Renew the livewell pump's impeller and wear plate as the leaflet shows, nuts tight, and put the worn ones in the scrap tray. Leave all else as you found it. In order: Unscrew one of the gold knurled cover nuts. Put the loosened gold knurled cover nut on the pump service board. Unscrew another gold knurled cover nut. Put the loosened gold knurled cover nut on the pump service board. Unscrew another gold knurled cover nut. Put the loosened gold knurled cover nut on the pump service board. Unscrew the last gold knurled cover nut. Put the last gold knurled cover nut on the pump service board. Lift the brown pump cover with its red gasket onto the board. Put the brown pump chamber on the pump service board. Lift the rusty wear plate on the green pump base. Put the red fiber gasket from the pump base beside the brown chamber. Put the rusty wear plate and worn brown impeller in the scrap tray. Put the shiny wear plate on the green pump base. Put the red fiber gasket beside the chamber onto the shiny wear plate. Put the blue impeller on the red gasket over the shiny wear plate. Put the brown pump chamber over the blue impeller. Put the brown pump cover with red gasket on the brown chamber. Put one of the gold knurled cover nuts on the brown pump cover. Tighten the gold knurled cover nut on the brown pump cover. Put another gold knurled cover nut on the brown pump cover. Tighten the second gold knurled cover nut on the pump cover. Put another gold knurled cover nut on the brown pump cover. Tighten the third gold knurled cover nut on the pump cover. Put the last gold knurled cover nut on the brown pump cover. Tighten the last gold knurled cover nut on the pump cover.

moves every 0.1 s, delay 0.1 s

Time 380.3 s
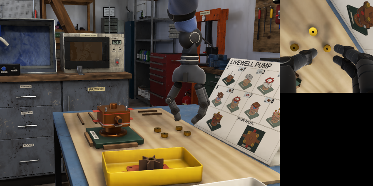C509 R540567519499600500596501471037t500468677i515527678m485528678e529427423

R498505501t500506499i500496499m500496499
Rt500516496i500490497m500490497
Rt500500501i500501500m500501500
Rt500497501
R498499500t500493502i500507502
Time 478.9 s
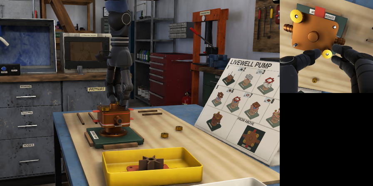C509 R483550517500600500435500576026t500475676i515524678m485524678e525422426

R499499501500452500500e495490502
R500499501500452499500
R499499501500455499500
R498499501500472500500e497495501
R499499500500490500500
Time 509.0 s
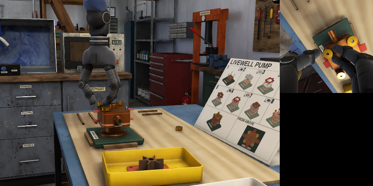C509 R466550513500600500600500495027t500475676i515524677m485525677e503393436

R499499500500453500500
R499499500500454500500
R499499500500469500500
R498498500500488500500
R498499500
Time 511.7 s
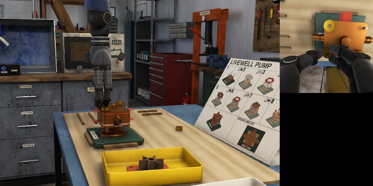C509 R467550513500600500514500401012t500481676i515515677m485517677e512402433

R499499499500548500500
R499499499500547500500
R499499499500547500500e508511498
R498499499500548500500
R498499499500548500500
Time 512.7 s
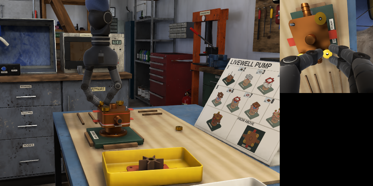C509 R468550512500600500400500510012t500481676i515515677m485517677e519413431

R497499499500547500500e506511498
R497499499500547500500
R497499500500548500500e505510499
R497499500500547500500
R497499500500547500500e505510499
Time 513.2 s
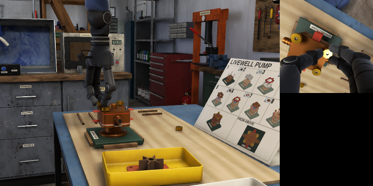C509 R467550512500600500446500584012t500482676i515515677m485517677e522418430

R497499500500548500500
R497499501500548500500e505510499
R497499501500548500500
R497499501500547500500e505510499
R498499501500531500500
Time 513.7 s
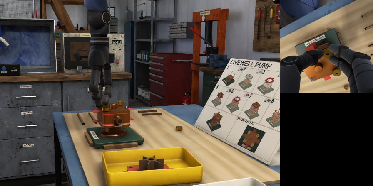C509 R467550512500600500533500595012t500482676i515515678m485517678e525423430

R498499501500512500500
hold
Rt500505498i500498499m500496499
Rt500504498
Rt500502500i500499500m500498500
R498499500500499499500t500499500i500501500m500501500
R499499500500484499500t500498500i500502500m500502500
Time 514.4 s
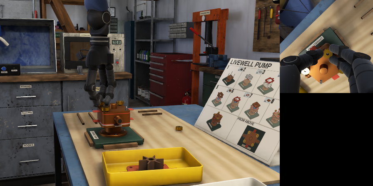C509 R467550512500600500542500591013t500481677i515516678m485518678e525423430

R499499500500464500500t500497500i500503500m500503500e498495498
R499499500500455500500t500496500i500504500m500504500
R499499500500453500500t500495500i500506500m500506500e497493498
R500499500499452500500m500505500
R500499501499452500500m500502500e496491500
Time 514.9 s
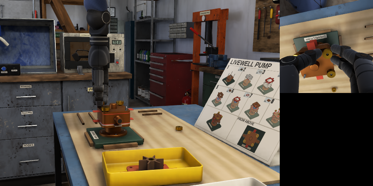C509 R467550512500600500473500596024t500476677i515522678m485523678e523419430

R500499501500452500500
R499499501500453500500
R499499500500453500500e496493500
R499498501500452500500
R499498502500452500500e495491501
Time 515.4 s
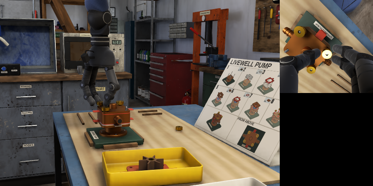C509 R467550512500600500408500538027t500475676i515524678m485525678e520414430

R499499501500452500500
R499499501500453499500e495492501
R499499501500453499500
R499499502500452500500e494491502
R498499502500452500500
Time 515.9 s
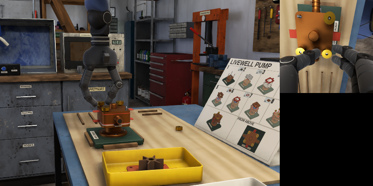C509 R467550513500600500413500451027t500475676i515524678m485524678e517409432

R498498501500453500500
R498499501500453500500e494492502
R499499501500452500500
R497499501500452500500e492491503
R498499500500452499500
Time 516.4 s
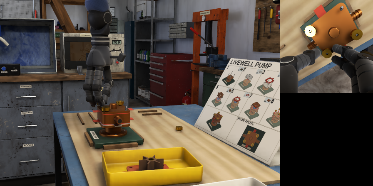C509 R467550513499600500485500401027t500475676i515524678m485524678e512403433

R498498500500452499500
R498498500500453500500e493492502
R498499500500453500500
R497499501500452500500e493492503
R498499500499452500500
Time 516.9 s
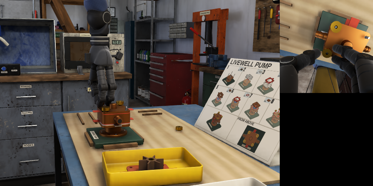C509 R467550513500600500568500427027t500475676i515524678m485524678e508398435

R498499500500453500500e492491502
R498499500500453500500
R498498500500452500500
R499499499500452500500e492492502
R499499499500453500500
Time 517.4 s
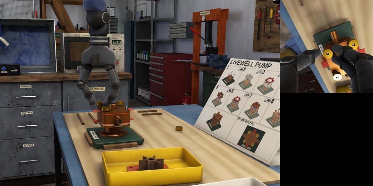C509 R466550513500600500600500509027t500475676i515524678m485524678e503392436

R498499500500453500500
R499499500500465500500
R499499500500484500500
hold
hold
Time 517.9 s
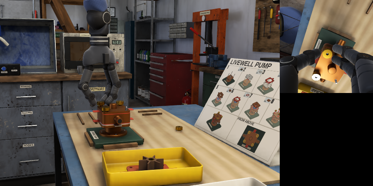C509 R466550512500600500578500563027t500475676i515524678m485524678e501390437

Rt500505500i500496500m500495500
hold
Rt500505500i500496500m500495500
Rt500505500i500496500m500495500
Ri500496500m500499500
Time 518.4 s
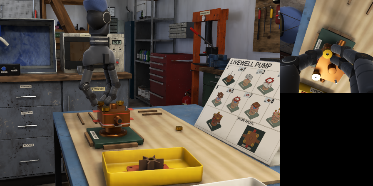C509 R466550512499600500578500563017t500480677i515519678m485520678e501390437

R499499500500503499500t500501500i500499500e498499502
R499499501500520499500t500503499m500497499e502503501
R498499501500538500500t500505498i500499499m500495498
R499499501500546501500i500498499e511512496
R500499501500547500500t500504498i500498499
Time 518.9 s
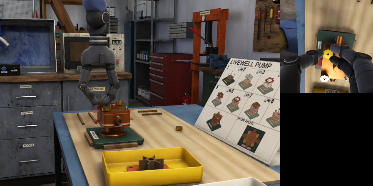C509 R466550513500600500598500520013t500482676i515517677m485518678e503392436

R499499502500548500500t500505498i500498499m500496499
R499499502500548500500t500506497i500497499e510511497
R500499501500548500500t500506498m500496499
R500499501500548499500t500507497m500496499
R500499501500548499500i500497499e510511498
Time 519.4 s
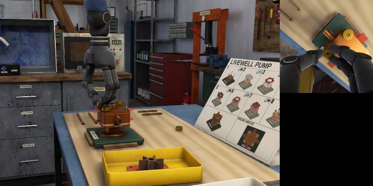C509 R467550513500600500576500435013t500482676i515517677m485517677e508398435

R500499500500547500500m500496499
R499499500500548500500e509510496
R500499499500548500500
R499499499500547500500e508510497
R499499499500548500500
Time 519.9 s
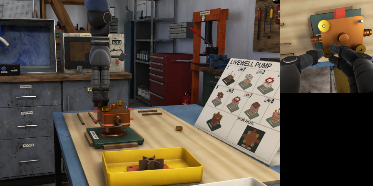C509 R467550513500600500496500400012t500482676i515516677m485517677e513403433

R499499499500548500500
R499499499500548500500e508511497
R498499499500547500500
R498499498499548500500e507510498
R498499498499548500500
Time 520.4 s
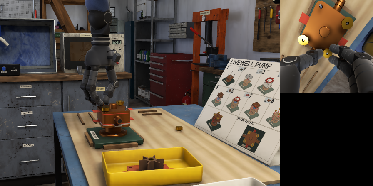C509 R468550513500600500419500442012t500481676i515516677m485517677e517409431

R498499499500548500500e507511497
R497499499500547500500
R497499498500547500500e506510498
R497499499500547500500
R496499499500548500500
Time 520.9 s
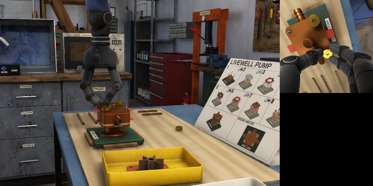C509 R468550512500600500404500528012t500482676i515516677m485517678e520414430

R496499499500548500500e505510499
R496499500500547500500e504508500
R496499500500547500500e505510499
R497499500500547500500e506511498
R497499500500548500500
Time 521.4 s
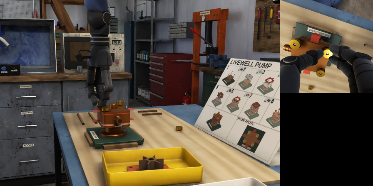C509 R467550512500600500462500593012t500482676i515516677m485517678e523419430

R496499501500548500500e506511499
R497499501500548500500e505509499
R497499501500546500500
R497499501500532500500
hold
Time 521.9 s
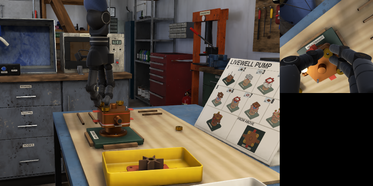C509 R467550512500600500541500591012t500482676i515516677m485517678e525424430

R498499501500502500500
hold
Rt500506499
Rt500502500i500499500m500498500
R498499501500498500500t500499500i500501500m500501500
R499499501500483500500t500498499i500502500m500502500e499496498
R499499500500464500500t500497499i500503500m500503500
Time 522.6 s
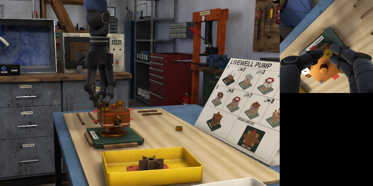C509 R467550512500600500539500592014t500481676i515517677m485518678e525423430

R499499500500455500500t500496500i500504500m500504500e497493498
R500499500500453500500m500504500
R500499500500452500500m500503500e496492499
R500499500500452500500t500498500i500502500
R499498501500452500500t500498500i500503501
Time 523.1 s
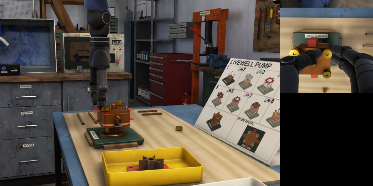C509 R467550512500600500456500590023t500477676i515521677m485523678e522418430

R499499501499451500500m500501500e496492501
R500499501499452499500t500499501
R499499501500452499500e495491501
R498498501500452500500t500499500
R499499501500452500500e495492500
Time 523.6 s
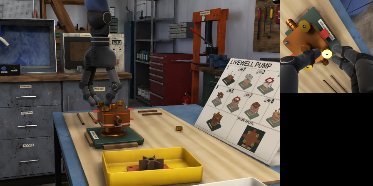C509 R467550512500600500402500519027t500475677i515524678m485524678e519413431

R499499501500452500500
R499498501500452500500e495491500
R499499501500452500500
R498499502500452500500e494492503
R498499502500452500500
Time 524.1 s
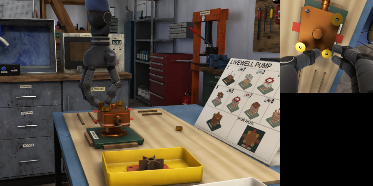C509 R467550513500600500425500434027t500474676i515524678m485524678e516408432

R498498501500452499500
R498499500500452499500e493491503
R498499501500452500500
R498499501500452500500e493491502
R498499501500452500500
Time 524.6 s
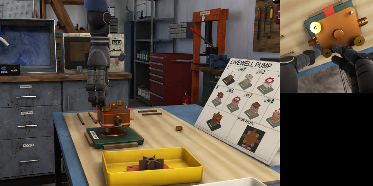C509 R467550513500600500506500400027t500474676i515524678m485524678e512402434

R497498501500452500500e492491502
R498499500500452500500
R498499500500452500500
R498499500500453500500e492491503
R498499500500452500500
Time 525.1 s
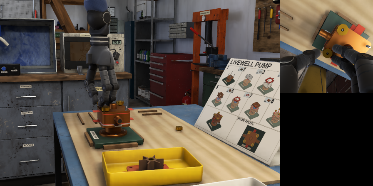C509 R466550513500600500583500444027t500474676i515524678m485524678e507397435

R498498500500452499500
R498499499500452499500e492491503
R499499499499452500500
R499499500499455500500
R499499500500472500500e496496500
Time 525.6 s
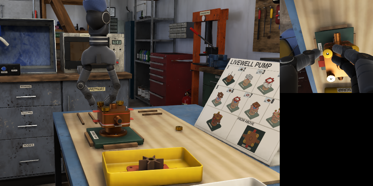C509 R466550513500600500595500531027t500474676i515524678m485524678e502392437

hold
hold
hold
R498499500500500500500t500504500i500495500m500495500
hold
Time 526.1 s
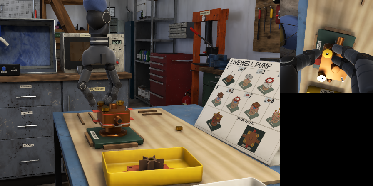C509 R466550512500600500589500546027t500474676i515524678m485524678e501391437

Rt500504500i500495500m500495500
R499499501t500504500i500495500m500495500
Rt500504500i500496500m500495500
R499499500500503500500t500504500m500499500
R498499501500520500500t500501499i500499499m500498499
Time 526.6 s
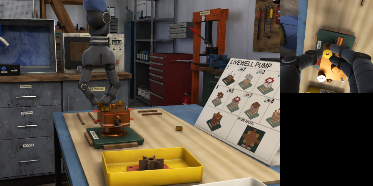C509 R466550513500600500589500545014t500480676i515517678m485518679e502391437

R498499501500538500500t500503498i500497498m500496498e508509498
R499499501500547500500t500504498m500494497
R499499501500548500500t500505498i500497499m500494498
R499499501500548500500t500505498i500497499m500494498e510511498
R499499501500548500500
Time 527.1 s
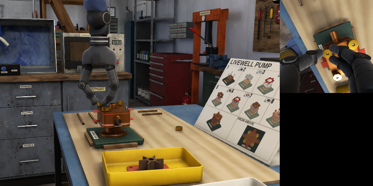C509 R466550513499600500596501473013t500481676i515515677m485517678e506396435

R499499501500548500500t500506498i500497499
R499498500500548500500e509511497
R499499500500548499500i500496499
R499499500500548499500e508510498
R499499500500548500500i500497499
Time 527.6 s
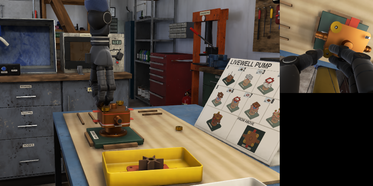C509 R467550513500600500537500407012t500481676i515515677m485517678e511401434

R499499499500548500500e509511496
R499499499500548500500
R498499499500549500500e508511497
R498499499500549500500
R498499499500548500500e508511497
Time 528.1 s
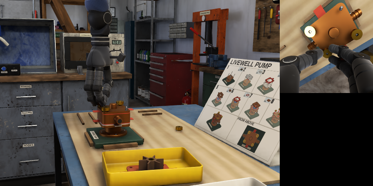C509 R467550513500600500449500414012t500481676i515515677m485516678e516407432

R498499499500548500500
R498499499500548500500e507511498
R498499499500548500500
R498499499500548500500e507511497
R498499499500548501500
